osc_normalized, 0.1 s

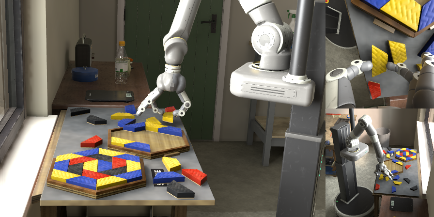R 433 28 886, 5 2 -100, 94 35 5, 33, tips 0 -30 158, 30 114 166, 0 26 160, -30 114 166. Base. Camera -270 1809 1465, 36 -89 -28, -92 -39 5

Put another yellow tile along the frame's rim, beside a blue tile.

[-0.027, 0.089, 0.053, -0.001, -0.001, -0.065, 0.76, 0.000, 0.000, 0.000, 0.000, 0.000, 0.000, 0.000, 0.000, 0.000, 0.000, 0.000, 0.000, 0.000, 0.000, 0.000]
